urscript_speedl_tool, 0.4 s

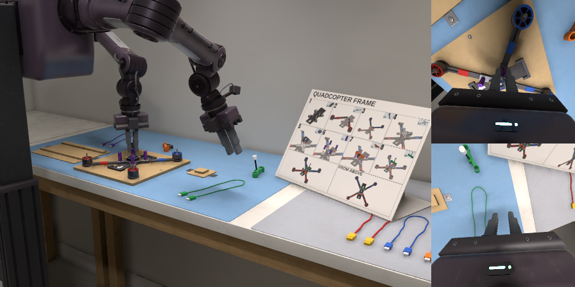R 49 363 1259, 38 92 4, 67 -25 -70, 22. L -289 441 1558, 0 100 1, 93 0 37, 10. Base. Camera 494, 0 26 96, 100 1 0

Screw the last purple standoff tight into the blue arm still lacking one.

speedl(in_tool([0.000, 0.000, 0.000, 0.00, 0.00, 0.00]), a=5) # right
rq_move(203) # right
speedl(in_tool([-0.002, 0.000, 0.000, -0.01, -0.01, 2.13]), a=5) # left
rq_move(255) # left
set_base([0.000, 0.000, 0.000])
